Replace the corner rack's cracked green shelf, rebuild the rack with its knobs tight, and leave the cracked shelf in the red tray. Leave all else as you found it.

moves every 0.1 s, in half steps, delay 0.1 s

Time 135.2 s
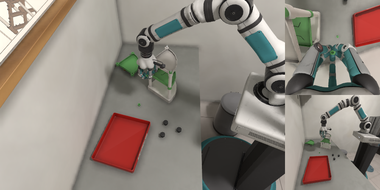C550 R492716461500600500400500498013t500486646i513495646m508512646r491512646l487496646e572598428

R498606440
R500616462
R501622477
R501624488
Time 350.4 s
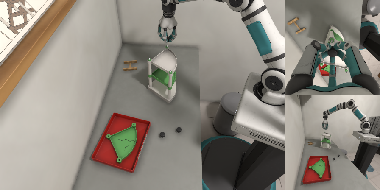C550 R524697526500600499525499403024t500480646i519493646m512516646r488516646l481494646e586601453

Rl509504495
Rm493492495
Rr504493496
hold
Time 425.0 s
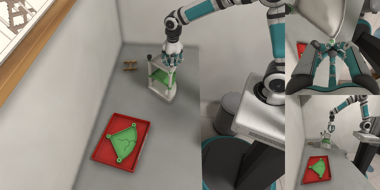C550 R525697469501600500553499415024t500480646i519494646m512516646r488516646l481494646e598581423

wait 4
Ri487505493l513504493
hold
hold
R503516501
R501532502
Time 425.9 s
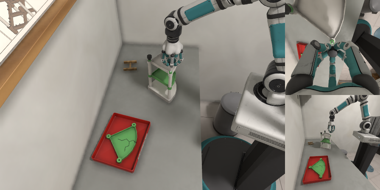C550 R525697469501600500553500415024t500480646i519494646m512516646r488516646l481494646e598581423

R501534502
R503526501
R504516500
R504510500
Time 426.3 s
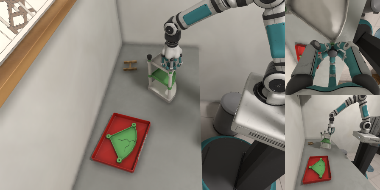C550 R525704469501600500553499415024t500480646i519494646m512516646r488516646l481494646e595583425

R503508501
R503506501
R503504501
hold
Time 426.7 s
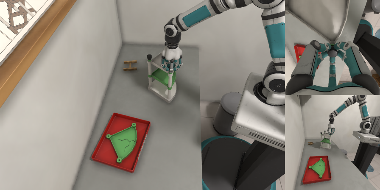C550 R525706469501600500553499415024t500480646i519494646m512516646r488516646l481494646e594583425

Rr507491494
hold
R502498499
R502502499
R503506501500506500500
R503504501500542500500
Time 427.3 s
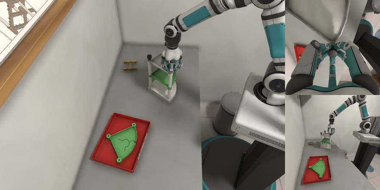C550 R525707469501600500553500415024t500480646i519494646m512516646r488516646l481494646e594583426

R503500501500582500500
R503500501500600500500
R503500501500604500500
R503500501501604502500
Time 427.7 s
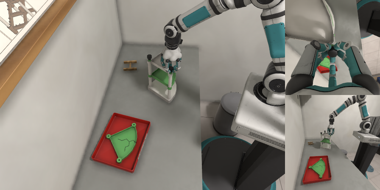C550 R525707469501600500496500400024t500480645i519494646m513516646r488517646l481494646e594584426

R503500501501604502500
R502500499500604500500
R502500499498604501500
R502500499498604501500r506490495l513503493
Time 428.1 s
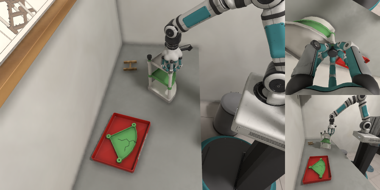C550 R525707469500600500434500425024t500480645i519494646m513516646r488517646l481494646e594583426

R503500501500604500500
R503500501500604500500
R502500499500604500500
R502500499500604500500
